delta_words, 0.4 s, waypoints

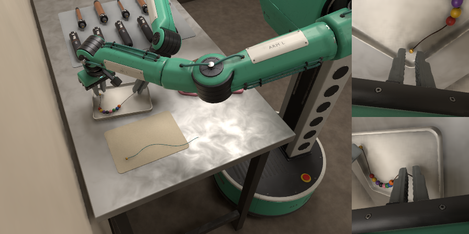R -154 757 772, -53 84 -15, 82 55 16, 8. L -287 756 771, -15 97 21, -76 2 -65, 16. Base. Camera 789, -2 76 65, 100 3 0

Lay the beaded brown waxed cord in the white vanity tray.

R right 1 up 63 near 4 open 1 L right 10 up 72 near 48 tipaway 0 B500500500
